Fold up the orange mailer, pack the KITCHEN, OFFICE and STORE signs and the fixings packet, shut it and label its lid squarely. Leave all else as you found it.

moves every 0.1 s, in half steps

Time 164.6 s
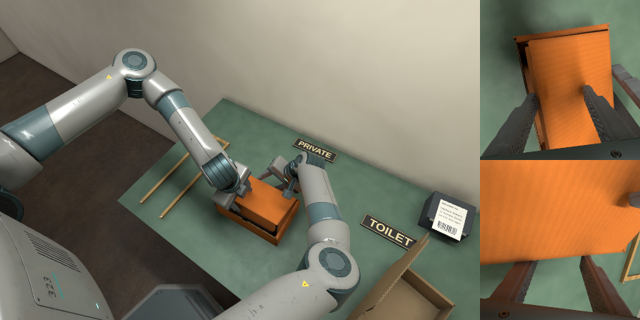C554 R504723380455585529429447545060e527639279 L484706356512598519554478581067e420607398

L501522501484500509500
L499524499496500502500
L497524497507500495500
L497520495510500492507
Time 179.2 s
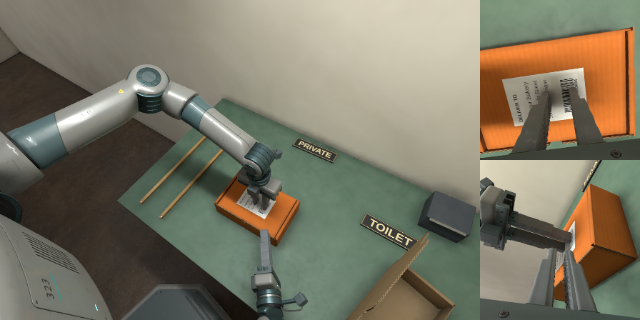C554 R500707328498513599520597487012e540643210 L498716356500600500584500446027e429614391

R500498503
R500500503
hold
hold
hold
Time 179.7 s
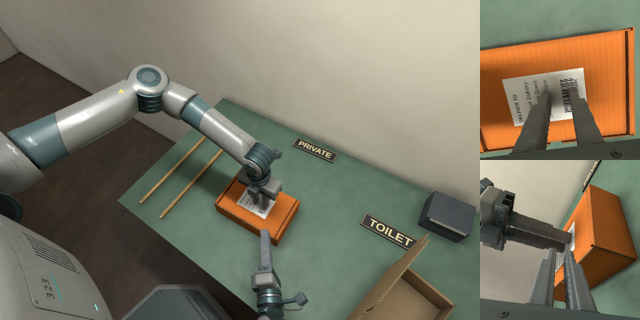C554 R500707328498513599520597487012e540643210 L498716356500600500584500446027e429614391

R504480493 L493478502
R510460482 L488444505499500501510e487460515
R514442475 L464418516e469440531
R511434470500500500522 L436408526500500500511
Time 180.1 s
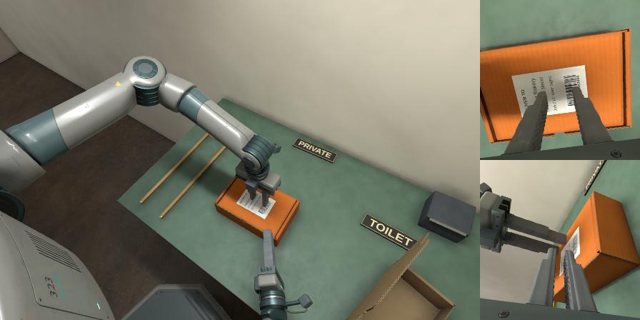C554 R503702326498514599520597487012e541639206 L496708357500600500584500446048e427610393

R510434468 L410416537
R511434470500500500540 L396422547500500500511
R515436471500500500536e503452452 L391424550
R514440472e502454453 L389426551499500501511e394444558
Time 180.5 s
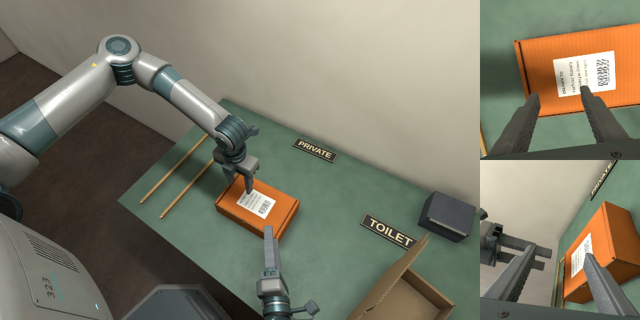C554 R505691321498514599520597487070e541631198 L480696364500600500584500446070e413600403

R510456480e500466467 L388426550e389444548
R504472487 L392430548e395448542
R501488496501500499500 L421448534
L453470519
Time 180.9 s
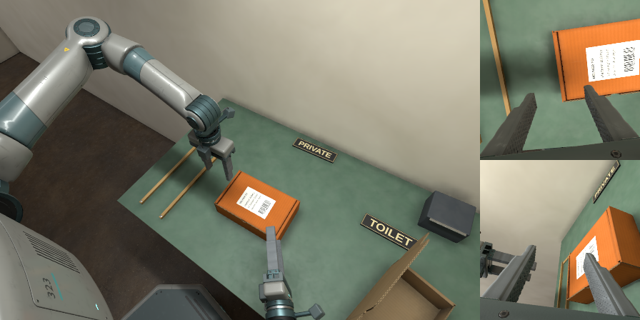C554 R506687319498514599520597487070e541627193 L465686371500600500584500445070e396591411

hold
hold
R499498499
hold
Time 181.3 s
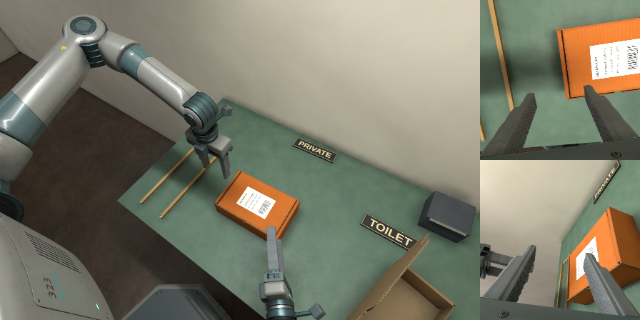C554 R506687319498514599520597487070e541627193 L464685372499600500584500446070e394590412

hold
hold
R496498499 L497500500
R496498499
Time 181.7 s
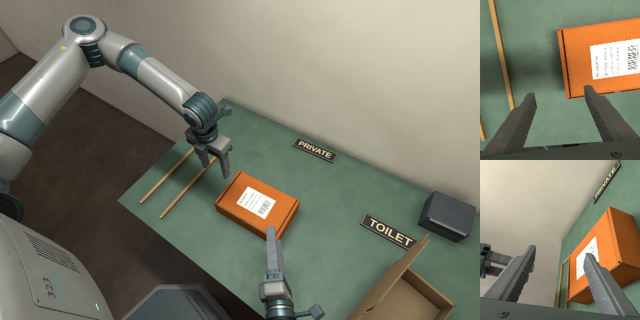C554 R506687319498514599520597487070e541627193 L464685372499600500584500446070e394590412

hold
hold
hold
hold
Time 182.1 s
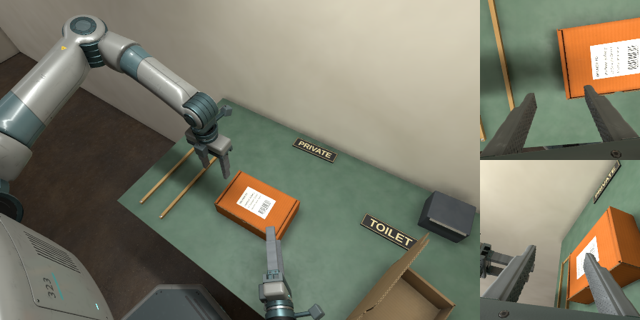C554 R506687319498514599520597487070e541627193 L464685372499600500584500446070e394590412

done
